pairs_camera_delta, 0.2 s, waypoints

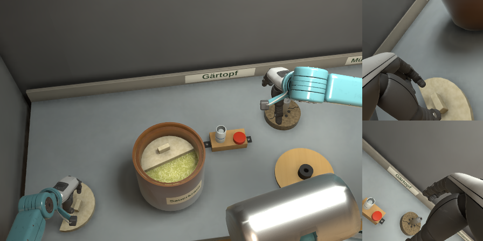R 231 -50 1076, 2 54 84, -14 -83 54, 96, tips 15 -12 123, 21 106 124, 4 106 125. L -316 238 1276, 3 55 84, -21 82 -53, 30, tips 15 -16 124, 15 -78 126, 6 -44 74. Base. Camera 1267, -2 -54 -84

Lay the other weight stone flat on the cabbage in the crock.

L: position x=+0 y=+5 z=+8 rotation rx=+0.0 ry=+0.0 rz=+0.1 grip=-1 thumb thumb_x=+0 thumb_y=+0 thumb_z=+0 index index_x=+0 index_y=+1 index_z=+0 middle middle_x=+0 middle_y=+0 middle_z=+0 | base forward=+0 left=+0 turn_left=+0.0
